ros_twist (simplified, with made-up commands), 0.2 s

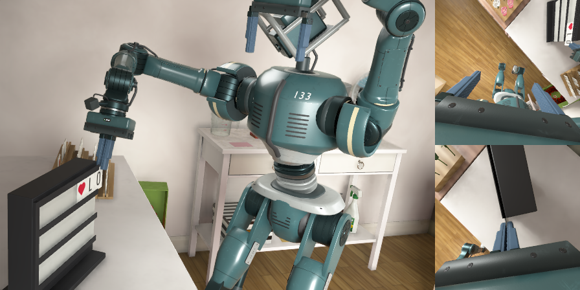R 542 -228 233, 33 14 -94, 41 -91 0, 2. L 399 121 556, 0 0 -100, 0 -100 0, 110. Base. Camera 1288 646 637, -78 -56 -28, -61 79 11

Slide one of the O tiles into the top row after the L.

right_twist: {linear: {x: 0.018, y: 0.012, z: 0.004}, angular: {x: 0.00, y: 0.00, z: 0.00}}
right_gripper: {position: 0.000}
left_twist: {linear: {x: 0.000, y: 0.000, z: 0.000}, angular: {x: 0.00, y: 0.00, z: 0.00}}
left_gripper: {position: 0.110}
cmd_vel: {linear: {x: 0.000, y: 0.000}, angular: {z: 0.00}}
